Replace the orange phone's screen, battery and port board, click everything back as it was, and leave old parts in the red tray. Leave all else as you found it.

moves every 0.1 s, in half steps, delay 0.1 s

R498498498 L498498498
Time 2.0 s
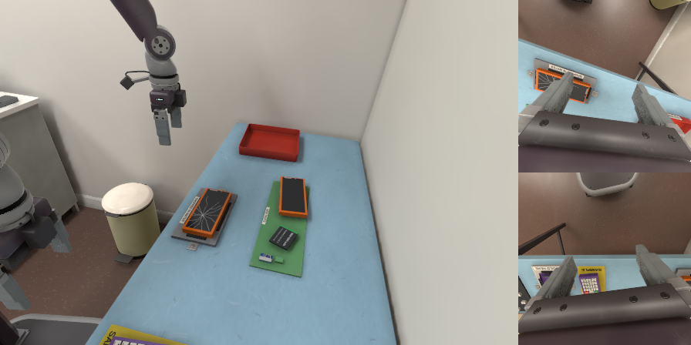C535 R416607318499600500503500600094e398482310 L444591419500600500503500600094e404479404

B502502499
B508508498
B515516496
B523524494
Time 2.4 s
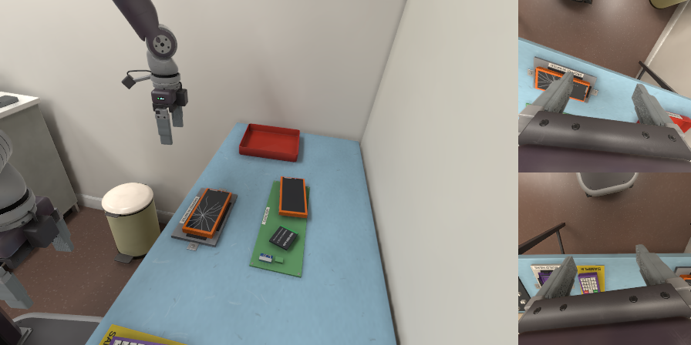C535 R417606319500600500504500600094e399482312 L446591420500600500503500600094e406479405

B530531493
B536537492
B541542490
B543545489
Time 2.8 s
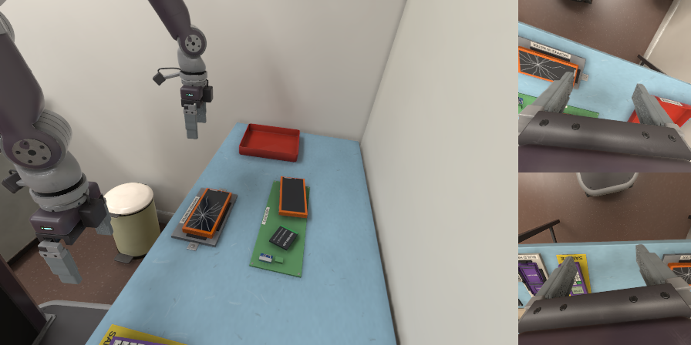C535 R432606331499600500506500600094e411482322 L462591431500600500505500600094e420479415

B545547488
B546548488
B546547488
B544545489
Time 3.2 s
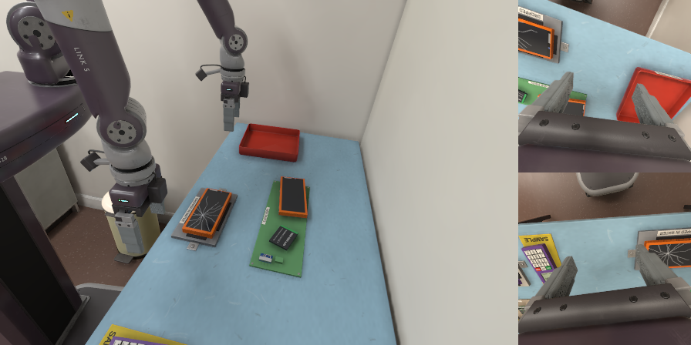C535 R452606347499600500510500600094e431482339 L486591447500600500509500600094e443479432

B540541490
B535537491
B529531493
B523524494
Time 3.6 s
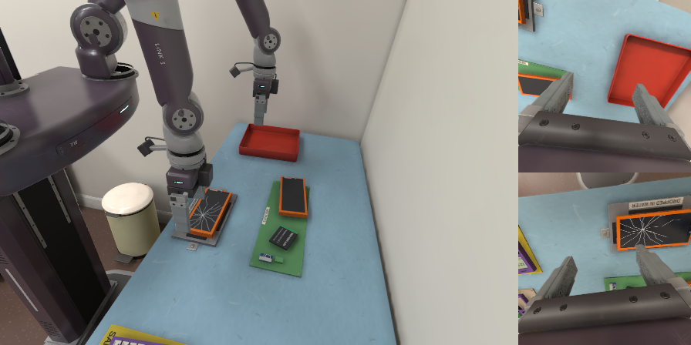C535 R470607360499600500512501599094e449482353 L507592459499600500512500599094e464479445

B516516496
B508509498
hold
hold
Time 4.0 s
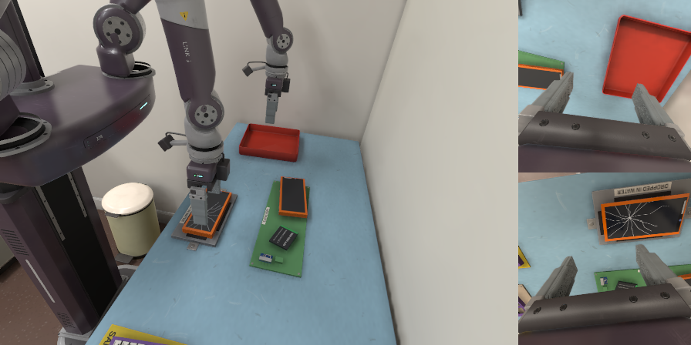C535 R476607365499600500513501599094e457482359 L514592463499600500513500599094e473479451

hold
hold
hold
hold
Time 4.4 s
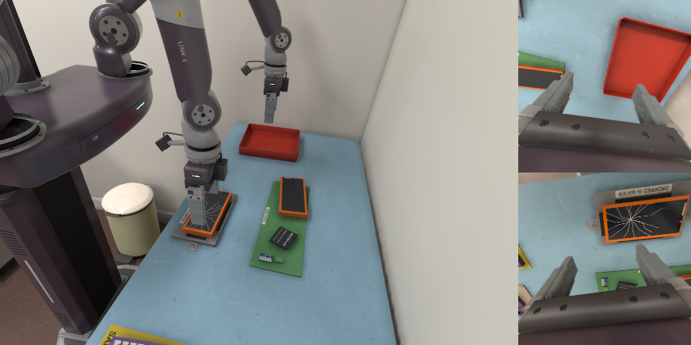C535 R475606365499600500513500599094e457482359 L514591462500600500513500599094e473479451

hold
hold
R495468488500488500500 L484484477500514500500
R494438476500474500500 L472472452500530500500
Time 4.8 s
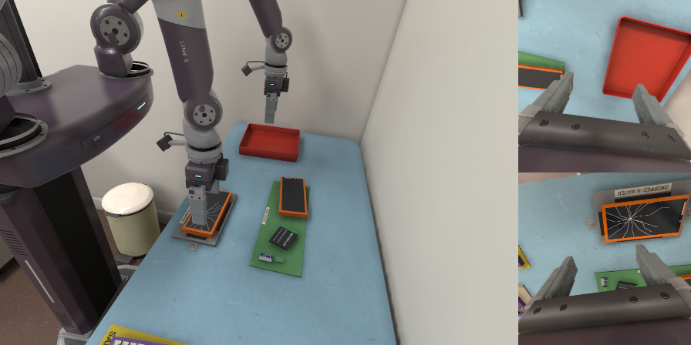C535 R475606365499600500512501599094e457482359 L514591462500600500514500599094e473479451

R491422463500458500500 L456472423500546500500
R489420455500448500500 L445480402500556500500
R486438451500442500500 L442488394500562500500
R488462451498440500500 L440496394500564500500
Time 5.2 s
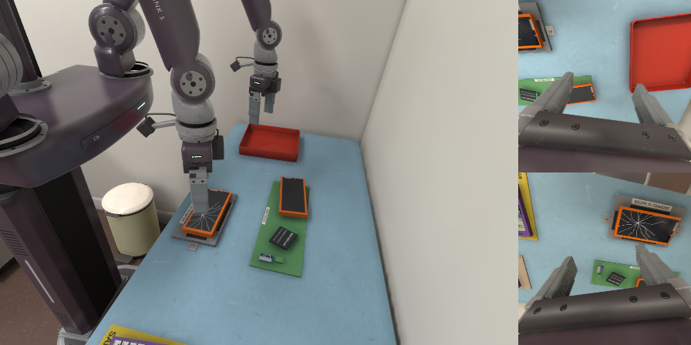C535 R474590357500600500480500598094e447470352 L504587445500600500548500588094e467472442

R491482453498442500500 L442500396500564500500
R491494453498442500500 L442500396498564502500
R491498453498442500500 L440500396498566502500
R488500451498442500500 L438498394498566500500
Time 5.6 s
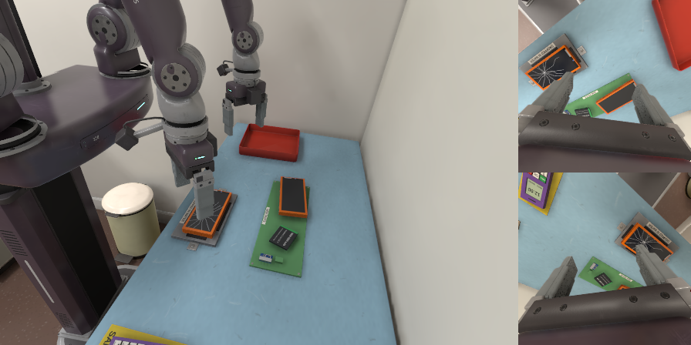C535 R473587347500600500440500580094e443466346 L492587422500600501583499555094e461468429

R488502451500442500500 L438498394498564500500
R489504453500440500500 L438500394498566502500
R489504455498442500500 L440504396498564502500
R489500459498448500500 L445510404498560502500
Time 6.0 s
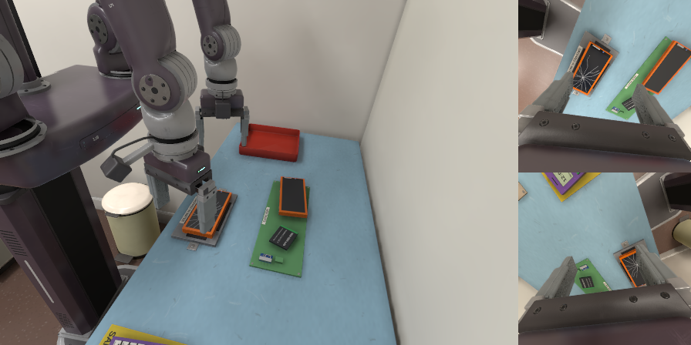C535 R471587336500600501412500547094e443466340 L480587400501600501599499510094e454467416

R492494467498458500500 L456514425498546502500
R494492478498472500500 L470516450496530500500
R497494490498486500500 L484510475496516500500
hold
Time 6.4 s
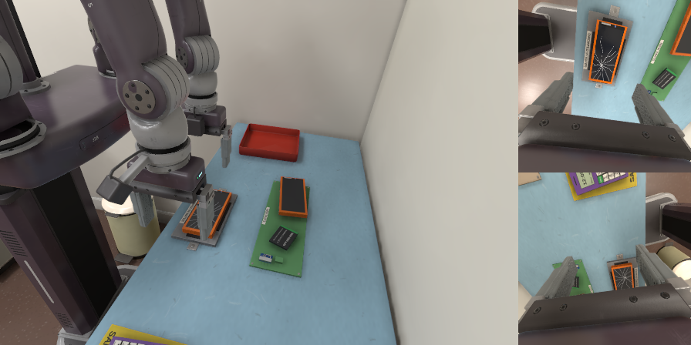C535 R469587330500600500402500521094e442466335 L472590386501600501598500480094e450469405

hold
hold
hold
hold
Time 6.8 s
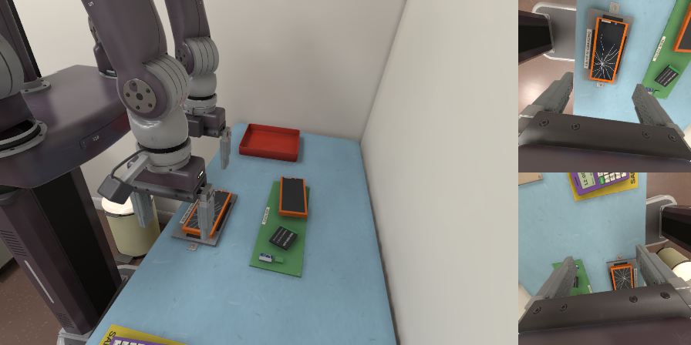C535 R469587330500600500402500521094e441466335 L472590385500600500598500480094e450469404

R496498502
R494496502 L496498502
hold
hold
hold
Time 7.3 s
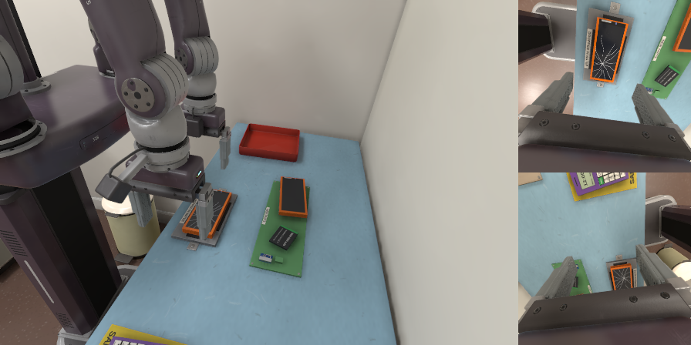C535 R469586330500600500402500521094e441465335 L472590385500600500598500480094e450469405

R498500502
R498506502e500506500 L498504500e502506498
R498516502e500518498 L498516500e502518498
R498528502e500530498 L498530502e502530500
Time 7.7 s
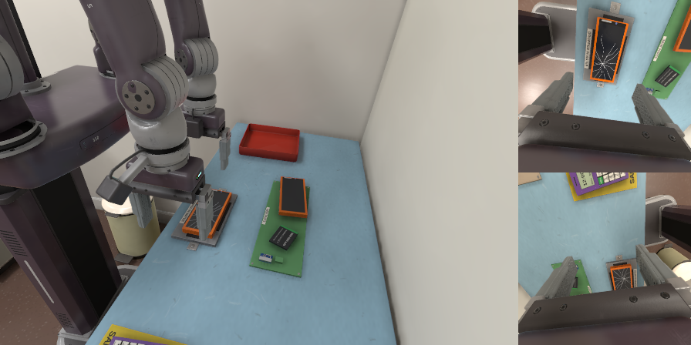C535 R469588330500600500402500521094e441466335 L472591385500600500598500480094e450470404

R498540500e504540498 L498542502e504540498
R498544500e508542497 L498544502e504544496
R500542502e504540498 L498540500e502540498
R498538502e500538500 L498536500e500538500
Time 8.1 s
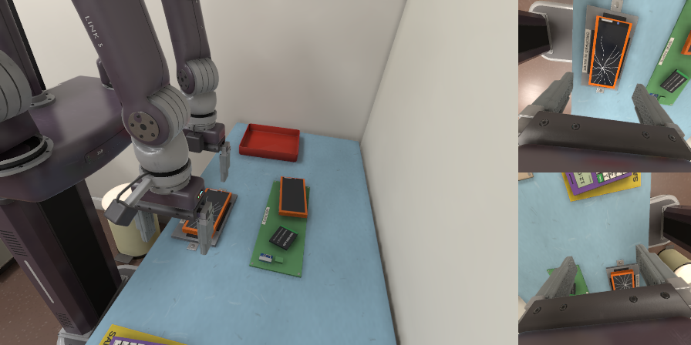C535 R469597330500600500402500521094e442474335 L472600385500600500598500480094e451478404

R498536502e500538498 L498538502e500538500
R498534502e498536498 L498536502e500538500
R498534502e498536500 L498534502e500536500
R498536500e500536498 L498534502e500536500
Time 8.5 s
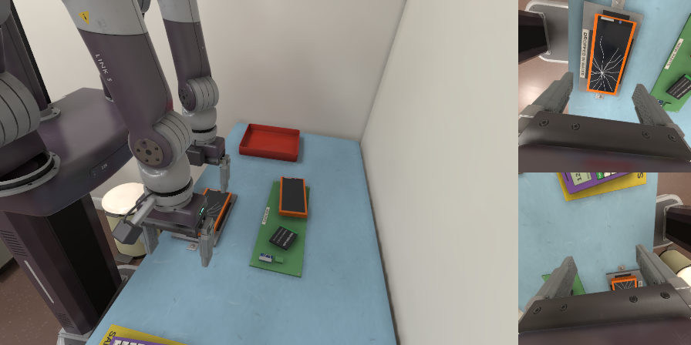C535 R469605330500600500402500521094e443482335 L472608385500600500598500480094e451486403

R498534500e500536498 L498534500e500536500
R498532502e498534500 L498534500e498536500
R498532502e498534500 L498532502e498536500
R498532502e498534498 L498532502e500536500
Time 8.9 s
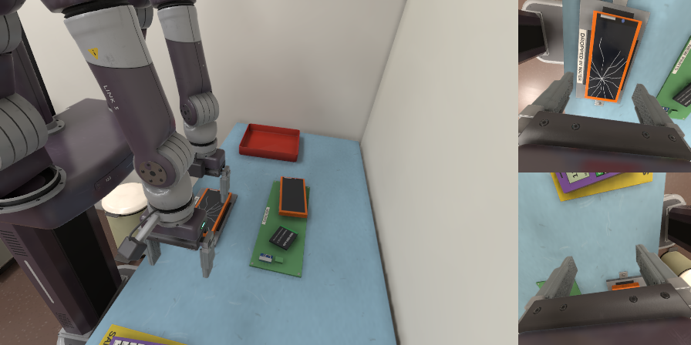C535 R469613330500600500402500521094e443490335 L472616385500600500598500480094e451494403

R498534500e500536498 L498534502e500536500
R498534500e500536498 L498536500e500538500
R498534502e498536500 L500534500e500536500
R498528502e494532500 L498528502e496532504
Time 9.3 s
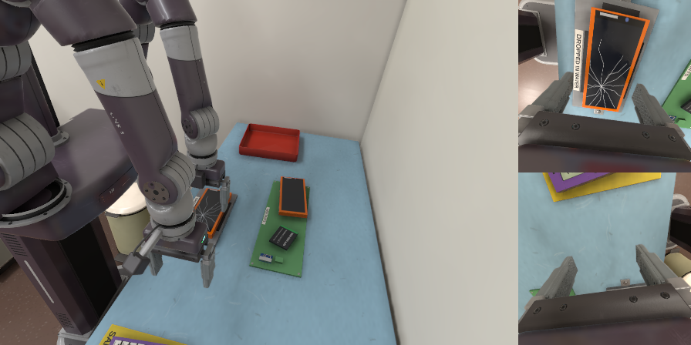C535 R469621330500600500402500521094e442498335 L472624385500600500598500480094e451502404

R498516502e490522501 L498516502e492522507
hold
hold
hold
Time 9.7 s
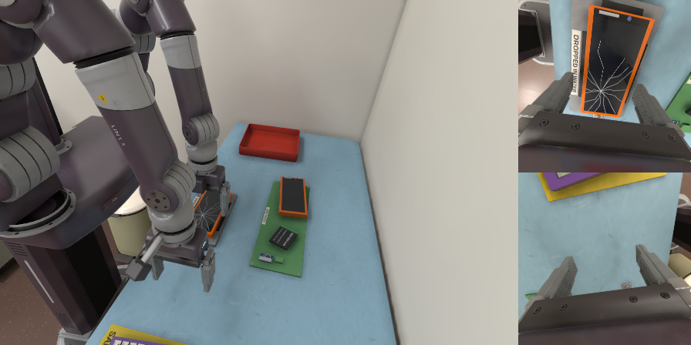C535 R469624330500600500402500521094e441503336 L472627385500600500598500480094e450506405

hold
hold
L502508506
L507516512
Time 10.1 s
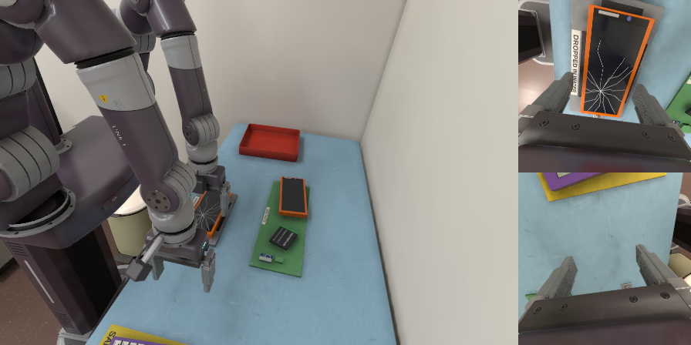C535 R469624330500600500402500521094e441503336 L472627385500600500598500480094e450506404

L507516508
L502514502500500500500
R498498500 L498508502
hold
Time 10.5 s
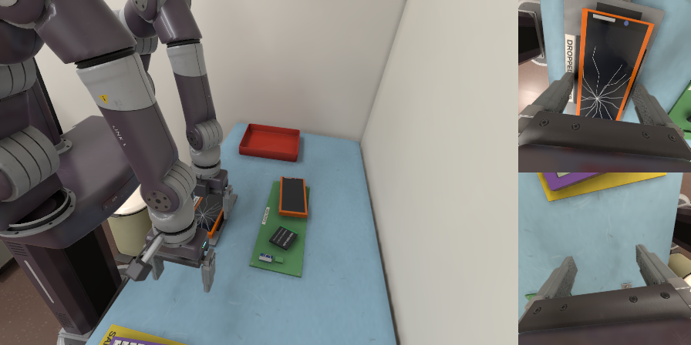C535 R469624330500600500402500521094e441503336 L473631387500600500598500480094e453509404

hold
hold
L498500500500500500460
L498500500500500500460
L498498500500500500460
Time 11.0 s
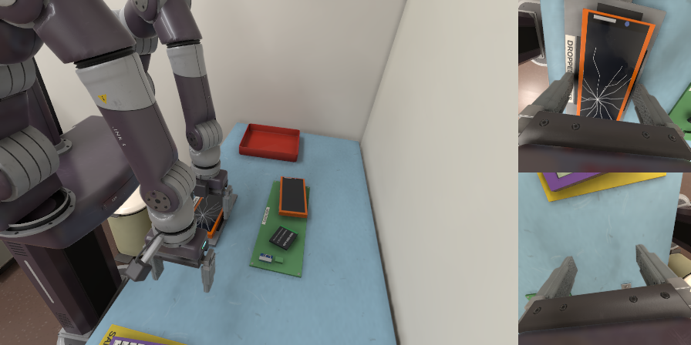C535 R469624330500600500402500521094e441503335 L473631387500600500598500480092e453509403

L498498502500500500490
R499500510500500498460 L498494502500500500490
R500500524500500498460 L498486502500500500490
R503498542500500500461 L498476502
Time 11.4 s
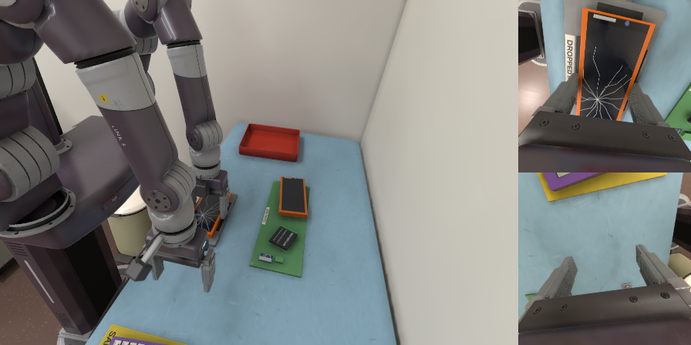C535 R469624331500600500402500521086e441503336 L473631387500600500598500480077e453509403

R504498560 L498470502
R507498572 L505468514
R505498574 L517466535
R505498574 L533470562500498500500
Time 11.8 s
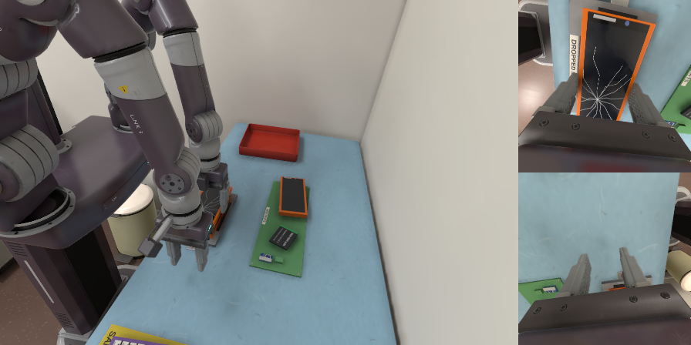C535 R470624342500600499402500521047e442503343 L474625388500600500598500480077e450505407

R505498574 L546480587
R506498576 L554488604502498500500
R506498576 L556494612
R505498574 L556498612502498498500
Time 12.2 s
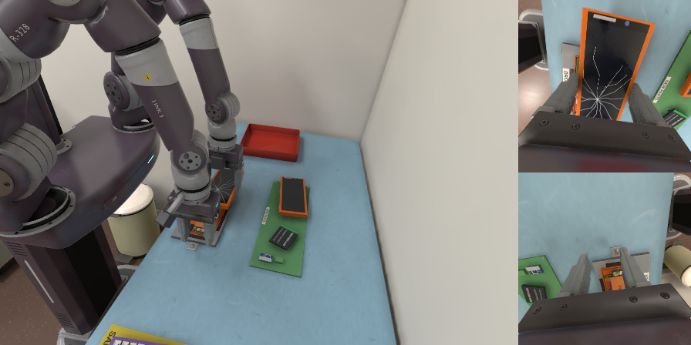C535 R472624357500600499402500521047e442503352 L483621404499600499598501481077e453502418

R505500574 L556500610502496498500
R505500574504498500500 L556498608
R505500574 L558498610
R505500572 L556500610504498500500
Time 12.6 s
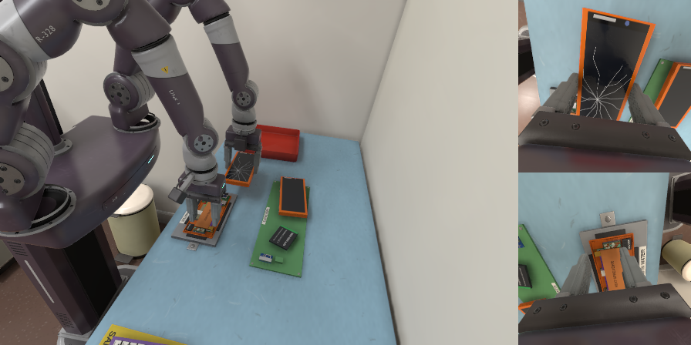C535 R473624373500600499402500520047e443505361 L495620428499600499598501483077e459504432

R505506570 L556500610
R504510560 L556498610504498498500
R503510542 L556498608502498498500
R502508524 L556498608502496498500
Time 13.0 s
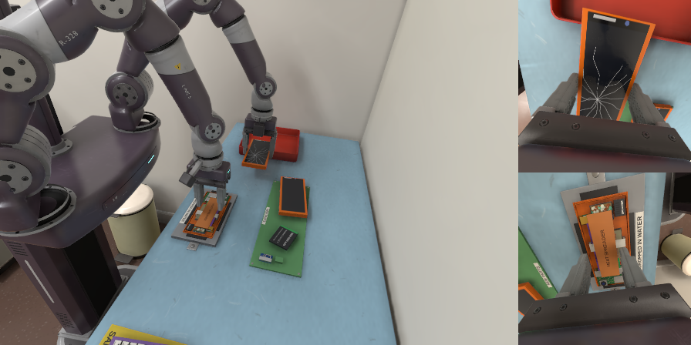C535 R474625387500600499402500520047e444508369 L507620451499600499599501484077e465508444

L556498606
L556500606
L554502604502498500500
L547504589
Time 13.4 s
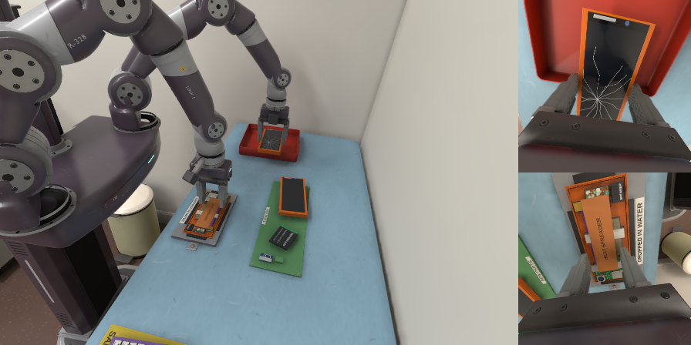C535 R475627391500600500402500520047e444510371 L519620474499600499599500485077e471516457

L535506564502498498500
L519506537
R498498498 L505502514
hold
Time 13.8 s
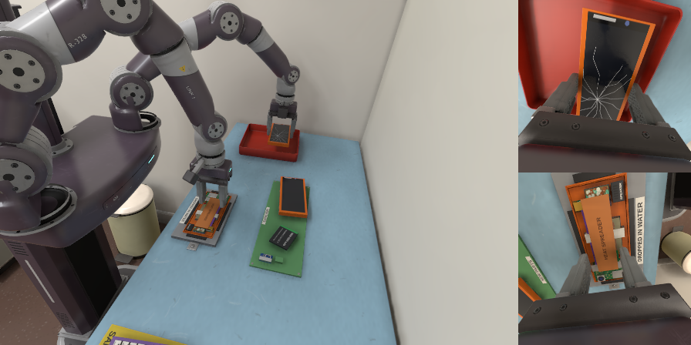C535 R475627391500600500402500520047e444510371 L527622489499600499599501486077e476525465

hold
hold
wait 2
L500496496
R500498496
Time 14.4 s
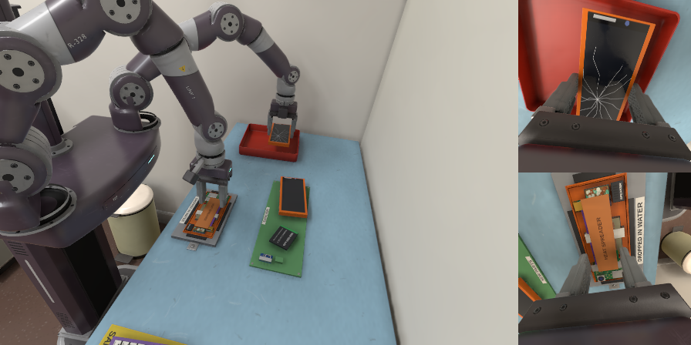C535 R475627391500600500402500520047e444510371 L527622489500600500599500487077e476525465

hold
hold
hold
R494506494500502498500 L498520498502502500500
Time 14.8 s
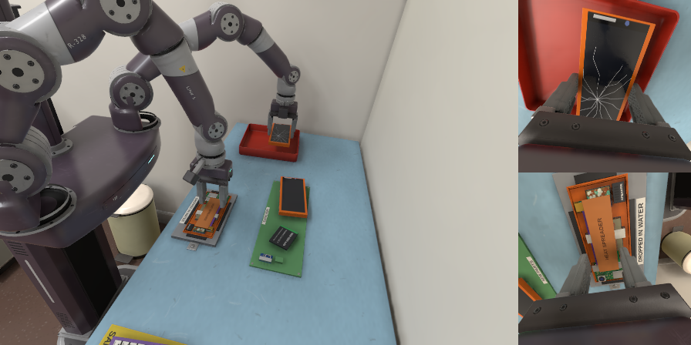C535 R475627390500600500402500520047e444510370 L527622489500600500599500487077e476525465

R489514491 L500540500
R493516492 L500544500
R496516496 L498540498
L496528498
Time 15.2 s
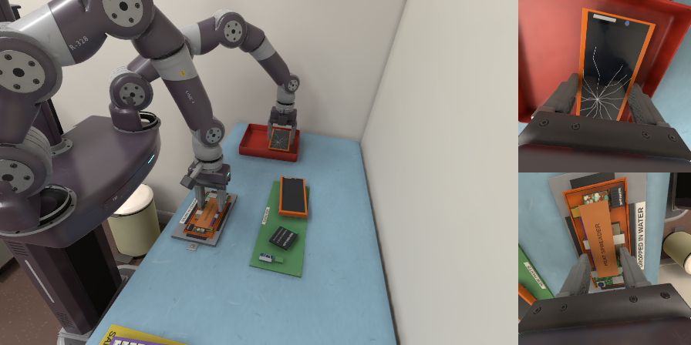C535 R474630389501600500402501521047e445511371 L527630489499600500599501486077e478529465

L498516498
R498498498
L498502498
hold
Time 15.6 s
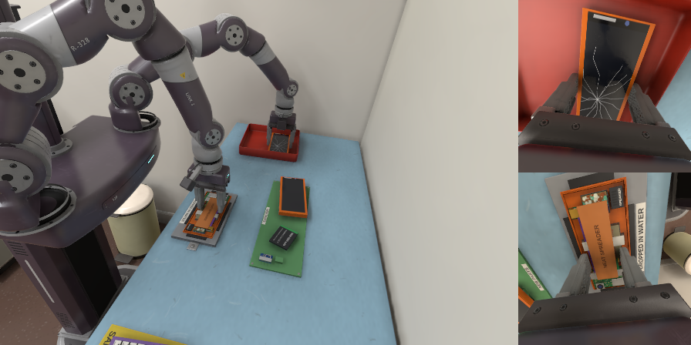C535 R474630389501600500402501521047e446511371 L527633489500600500599500486077e479532466

hold
L498498500500500500500
hold
L498498498
hold
L498496498
hold
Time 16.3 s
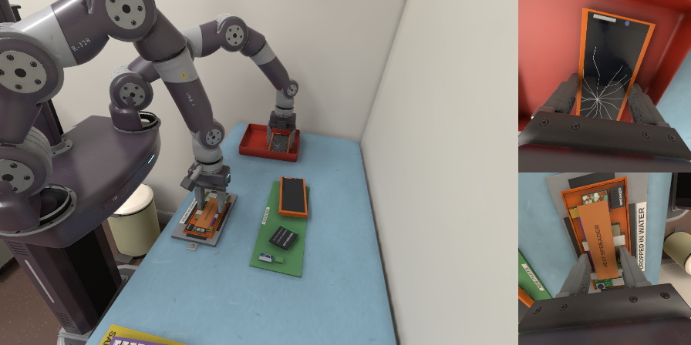C535 R474630389501600500402501521047e446512371 L527633489500600500599500486077e479532466

hold
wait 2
R498498498500500500460 L498498498500500500510
R498498498500500500460
R496500498500500500465
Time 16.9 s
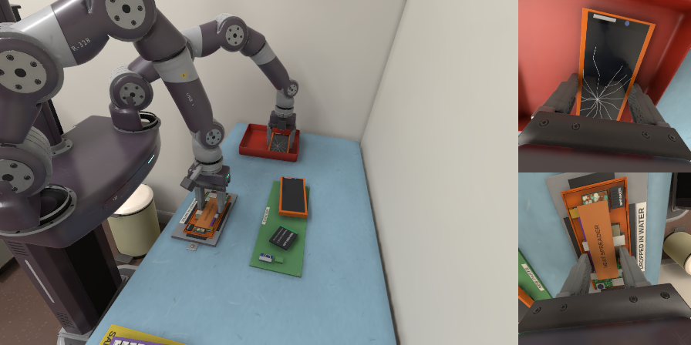C535 R474630389501600500402501521035e446511371 L527633489500600500599500486087e479532466

hold
R496496498 L498488500
R496488498 L498474498502500500500
R496476498 L496458498
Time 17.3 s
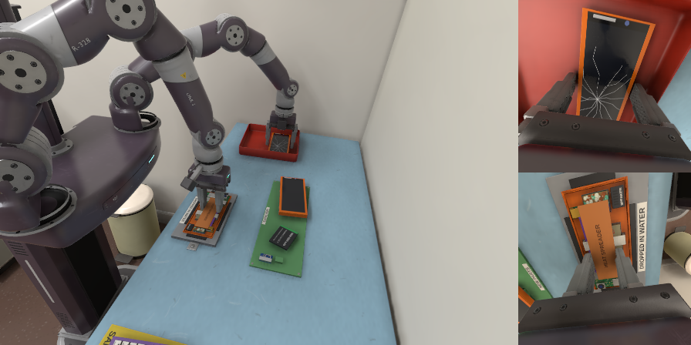C535 R474630389501600500402501521035e446511371 L528633489500600500599500486087e479531466

R496464498 L496442498
R495474492 L489446487500500500482
R497486480 L479466465
R495494462 L465484436500502500500
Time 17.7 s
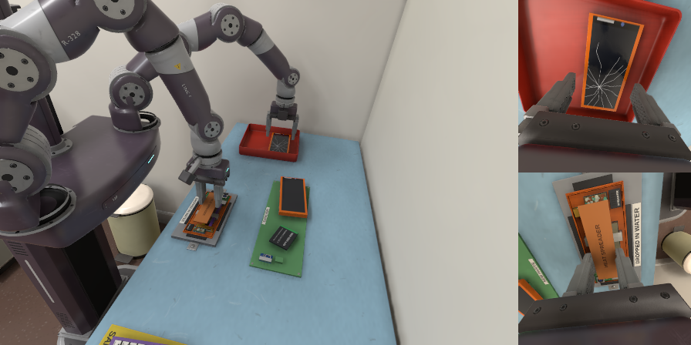C535 R474625389501600500402501521035e443508369 L527623488500600501599500486079e476525464

R492496444 L449490409
R489496437 L438492394498502500500
R489496435 L436494390498502500500
R489496435 L438498392
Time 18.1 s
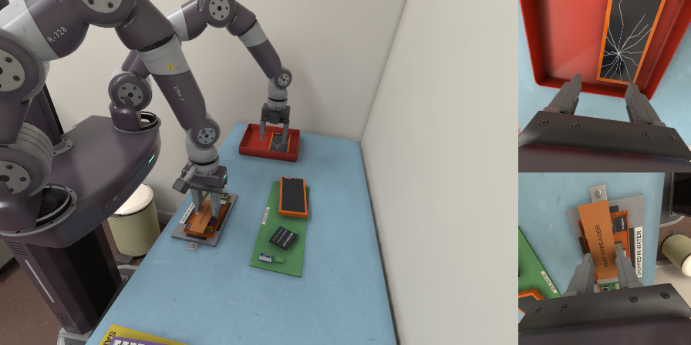C535 R473624379501600501402501521035e442506363 L517620471500600501599500484069e470514454

R489498435 L438500390498502502500
R489500435 L436500390498504502500
R491500436 L436498390
R489500435 L436498390
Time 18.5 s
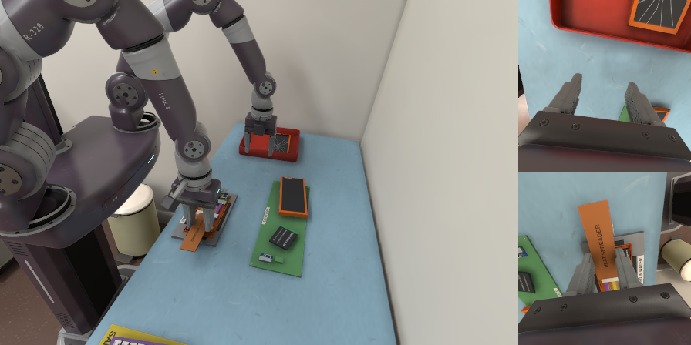C535 R471624365501600501402500521035e441504355 L504620448500600501598500483069e463507442

R489502435 L438500390498502500500
R489512437 L438500390
R492526438 L438500392498502502500
R492532448 L438504392
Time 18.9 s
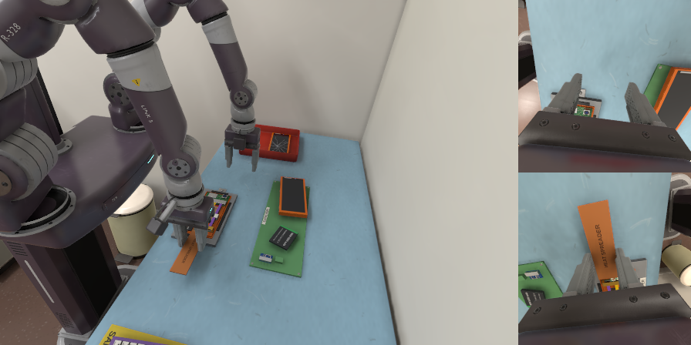C535 R469625351501600501402500521035e442504348 L491620425501600501598500481069e456503429

R493532462 L438516394
R496522476 L447526410496502500500
L461534435
L475530464
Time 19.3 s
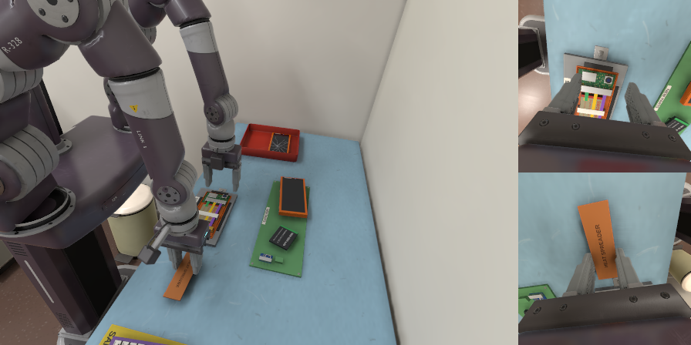C535 R468632343500600501402500521035e447508342 L479624403500600501598500480069e452504416

R498498502 L489516485
hold
hold
hold
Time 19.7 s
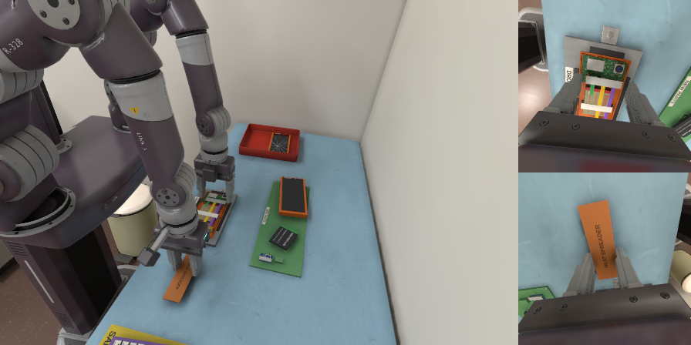C535 R467632342501600500402501521035e447508342 L477628398500600500598500480069e453506412

hold
hold
R500498502 L498500502
hold
R498498502
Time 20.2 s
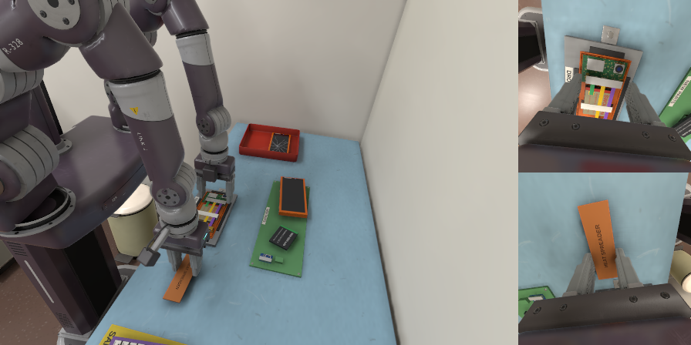C535 R468632342501600500402501521035e447508342 L477628398500600500598500480069e453506412

hold
hold
R498508502 L498504500
R498516502 L498510500502502502500
R498516502498500500500 L498514500
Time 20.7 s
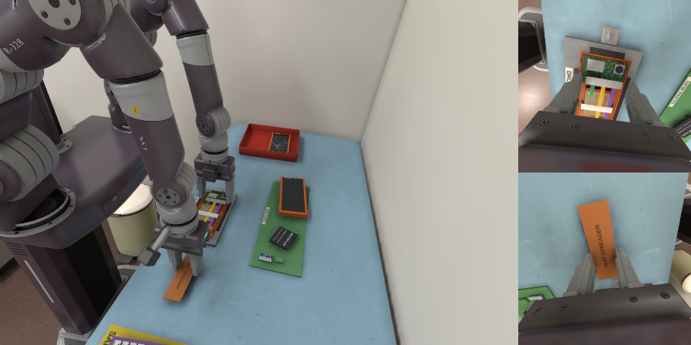C535 R468633343501600500402501521035e447508343 L477628398500600500598500480069e453507412

R498512500 L500512500500500500500
R498506500 L498508502
hold
hold
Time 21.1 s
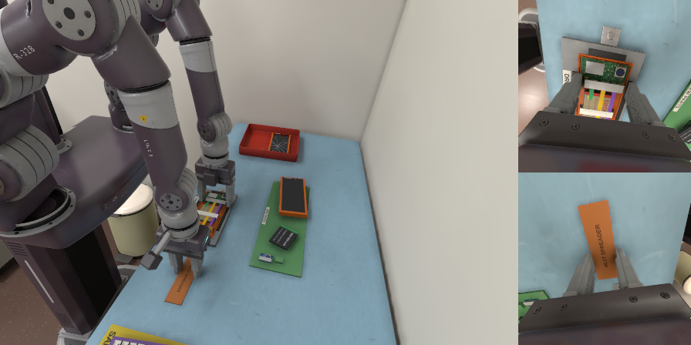C535 R468635343501600500402501521035e450510343 L477631398499600501598501480069e455509411

hold
R498498500500500500500
hold
hold
hold
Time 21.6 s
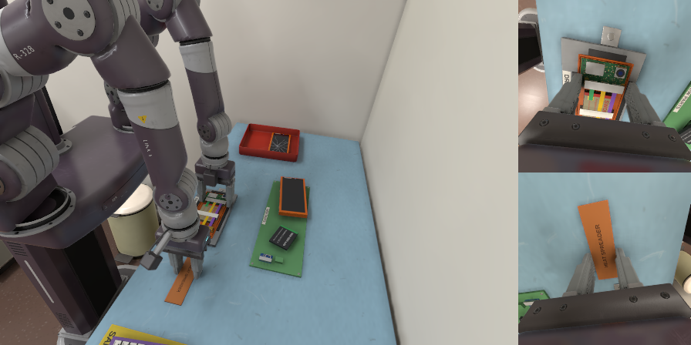C535 R468635343501600500402501521035e449510343 L477631398499600501598501480069e455509411

R498498502500500500510 L498498500500500500460
L498498500500500500460
L500498500500500500460
L498498500500500500490
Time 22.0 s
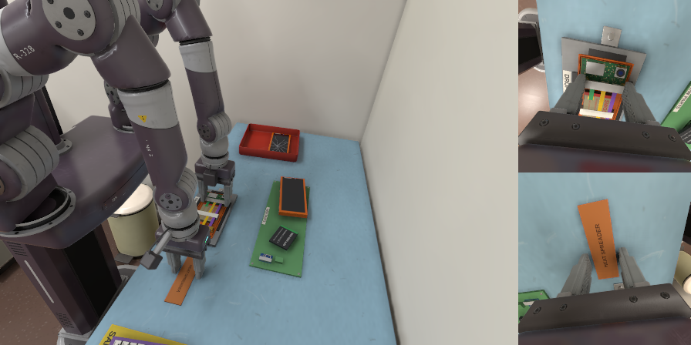C535 R468635343501600500402500521045e449510343 L477631398499600501598501480059e455509411

R498492500 L498496500500500498490
R498476498 L498488500500500498490
R498464504500500498508 L498478500
R499464516 L498472500
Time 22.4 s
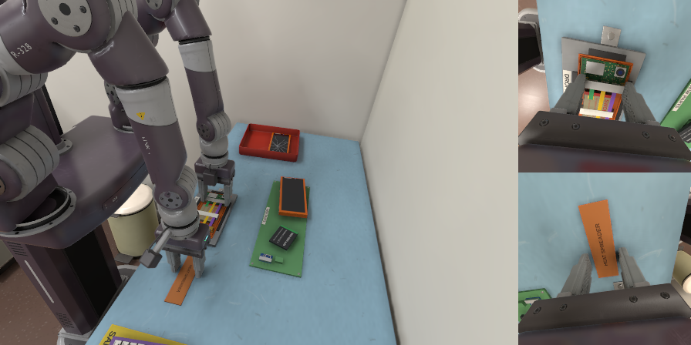C535 R468633343501600500402500521045e448509343 L477630398500600501598500480059e454508411

R504468532502500500500 L501472508
R507470548 L504482528
R510474559504500500500 L510490551
R509484564506500500500 L514492577
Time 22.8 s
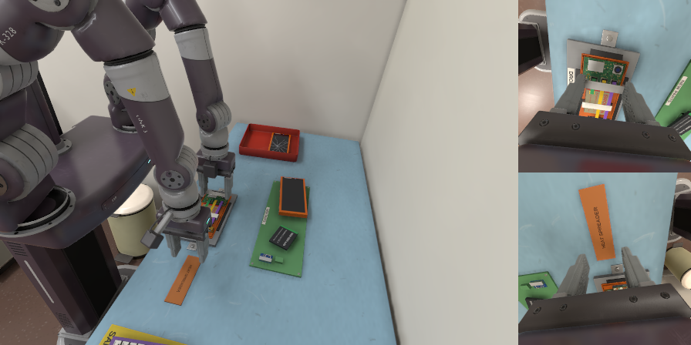C535 R469626349501600501402501521053e442504346 L477625401500600500598500480059e452505415

R509494564 L515492593
R508500562504500500500 L515496597
R508504562506500498500 L517502597
R508510560506500498500 L517516593502500500500
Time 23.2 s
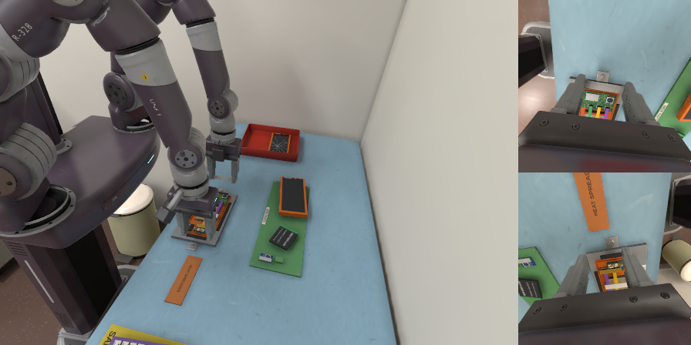C535 R471624362502600503402501521053e442504353 L480624419500600499598500480059e454503426

R508514554506500500500 L514526583
R505512540 L509532564
R504508524 L507528540
R501504510 L501516518
